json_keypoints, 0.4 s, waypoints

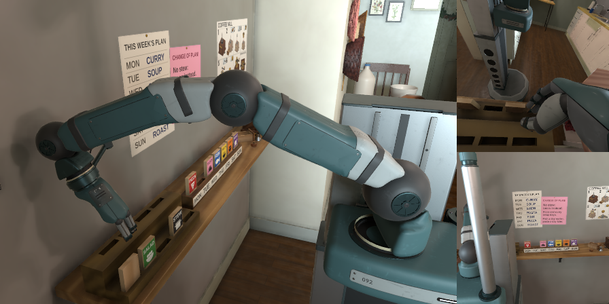R 168 -540 148, -43 -12 -89, 39 87 -30, 21, tips 15 28 125, 21 64 126, 5 65 125. Base. Camera 703 -95 607, -86 -32 -39, -35 94 0
{"arm": {"points": [219.8, -526.0, 255.5, 159.8, -558.2, 154.5, 175.6, -522.4, 142.1], "thumb": [15.4, 28.3, 124.7], "index": [21.2, 64.4, 125.6], "middle": [4.6, 64.5, 125.1]}, "base": [0.0, 0.0, 0.000]}

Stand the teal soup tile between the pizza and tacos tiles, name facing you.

{"arm": {"points": [218.9, -526.1, 255.6, 159.0, -558.4, 154.6, 174.9, -522.3, 142.1], "thumb": [15.5, 27.9, 125.1], "index": [21.2, 64.9, 125.6], "middle": [4.4, 65.4, 125.6]}, "base": [26.9, 0.0, -0.001]}
